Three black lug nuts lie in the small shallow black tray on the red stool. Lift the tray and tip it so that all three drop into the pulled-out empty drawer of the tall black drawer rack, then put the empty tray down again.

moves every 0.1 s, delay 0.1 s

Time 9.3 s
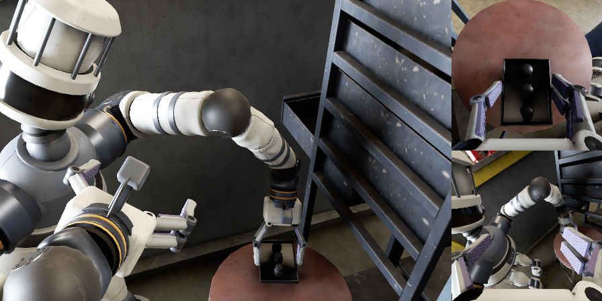C538 R476592349506541591588541476120e412595282 L534701406495587450400495501089e503599408

L500487500
hold
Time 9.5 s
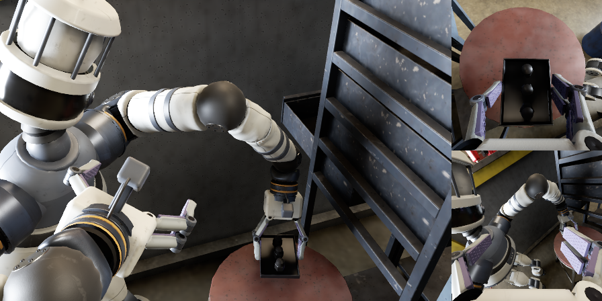C538 R476592349506541591588541476120e412596282 L534696406495587451400495501089e501596408

hold
hold
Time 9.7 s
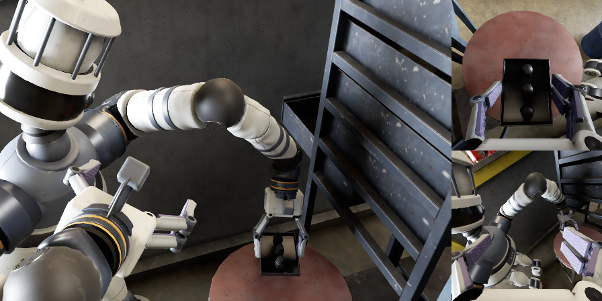C538 R476592349506541591588541476120e412596282 L534695406494587450400494501089e500595408

L499499500500498500500
L499499500500495500500
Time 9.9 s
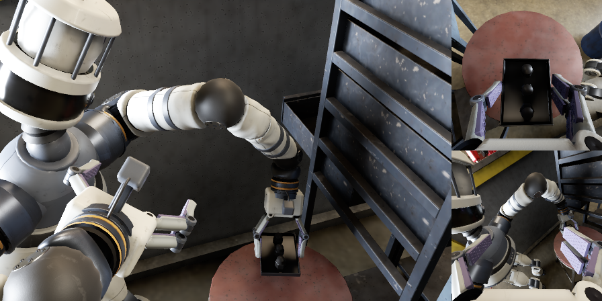C538 R476592349506541591588541476120e412596282 L534695406495587450400494501089e501595408

L499498501499490499500
L499498502499486499500
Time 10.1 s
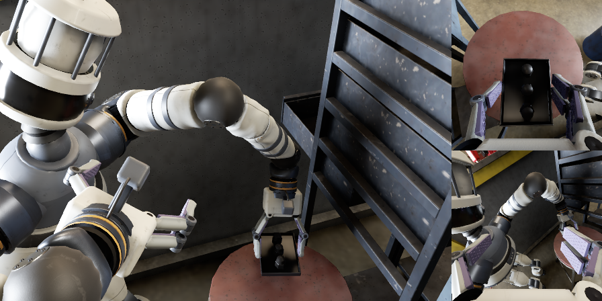C538 R476592349506541591588541476120e412596282 L534695406497587450400495497089e500594408

L498497505499483500500
L498497509499481501500
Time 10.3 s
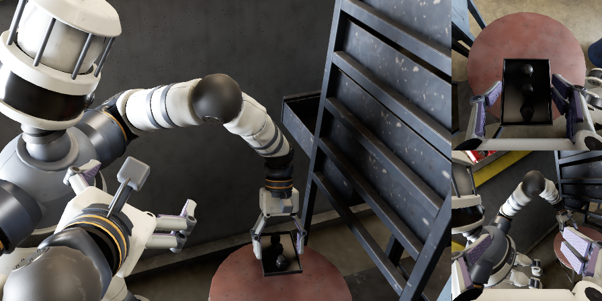C538 R476592349506541591588541476120e412596282 L534694407505586449402495483089e499592408

L499496514499480500500e497493503
L499496519499480500500e498494504
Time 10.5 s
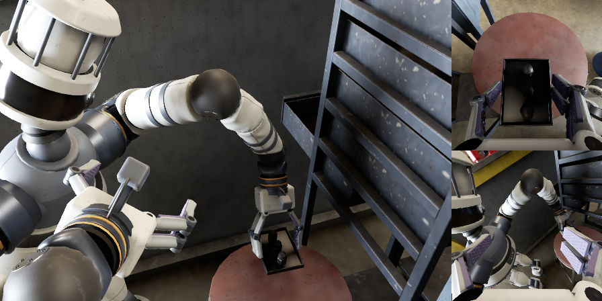C538 R476592349506541591588541476120e412596282 L533693410512586450405495469089e498590409

L500494526499481500500
L501494533500481500500
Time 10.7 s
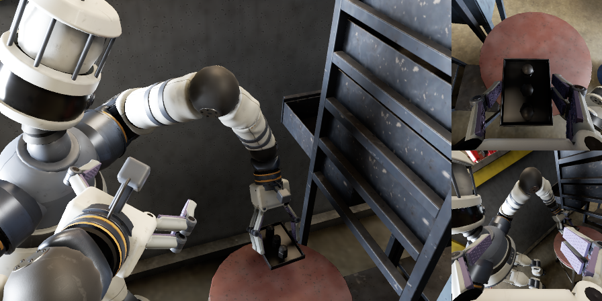C538 R476592349506541591588541476120e412596282 L533693413518585451409495459089e498590409

L502492541500480500500
L501491548500480500500e507492522
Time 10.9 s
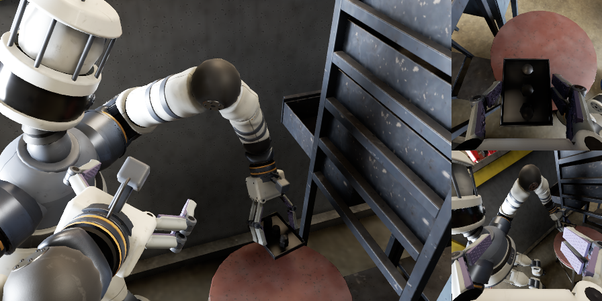C538 R476592349506541591588541476120e412596282 L534691420524585453416495446089e499588412

L501488552501481500500e506492524
L501487555501483500500e506492526
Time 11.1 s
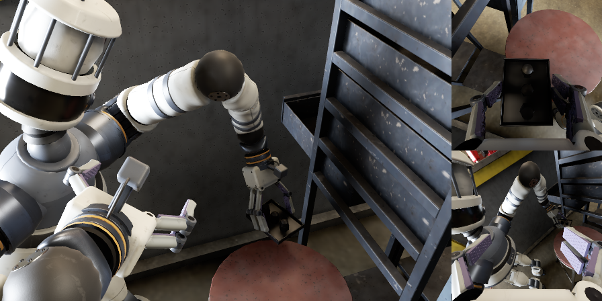C538 R476592349506541591588541476120e412596282 L534689431531585457424495435089e500586417

L501486556501484501500e505492528
L501484557501484501500e503492527
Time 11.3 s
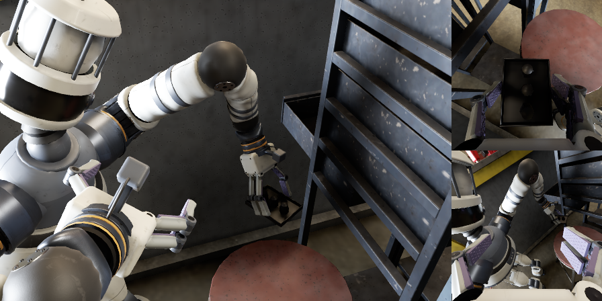C538 R476592349506541591588541476120e412596282 L534686445536585462435494424089e502584426

L501482556502485502500
L501481555502485502500e502497517
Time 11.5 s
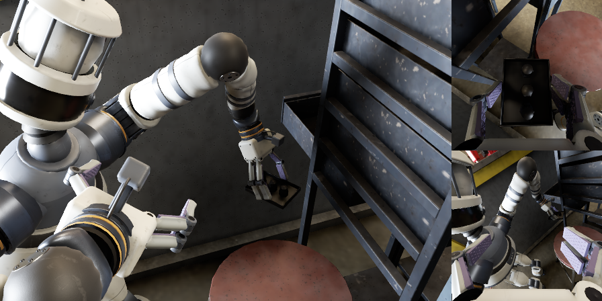C538 R476592349506541591588541476120e412596282 L534683454539586466441494419089e502583429

L502478555502485502500e504502511
L503477554502486502500e504501512
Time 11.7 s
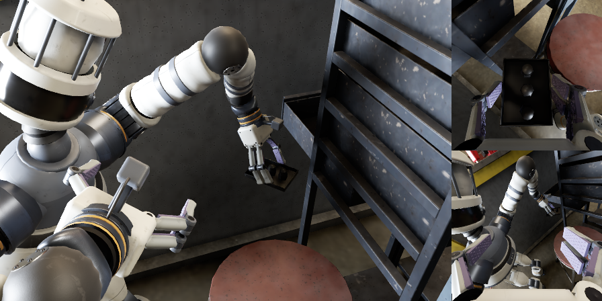C538 R476592349506541591588541476120e412596282 L534678468541587472453494412089e503582435

L505475553502486502500e501498517
L507474552502486501500e500497520
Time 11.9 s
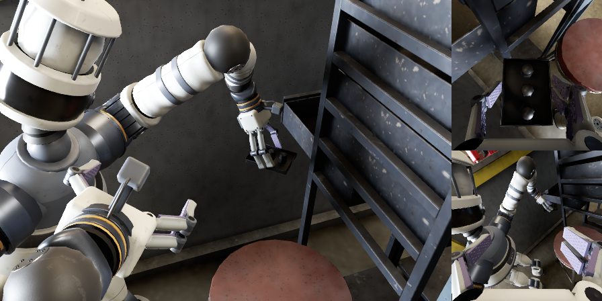C538 R476592349506541591588541476120e412596282 L534674476542587476459494409089e504582436

L510473553502486501500e504504517
L515472551501488500500e508510516
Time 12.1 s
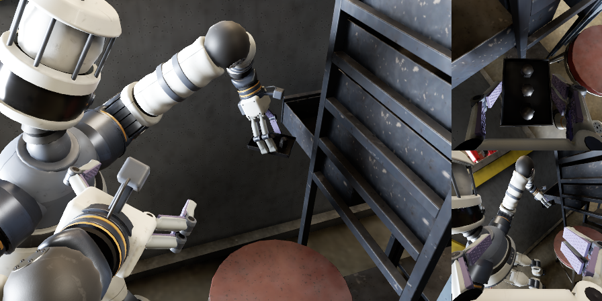C538 R476592349507541591588541476120e412596282 L536667489544588482471494404089e504582442

L522474547501491499500e508511521
L528474544501494498500e504507528
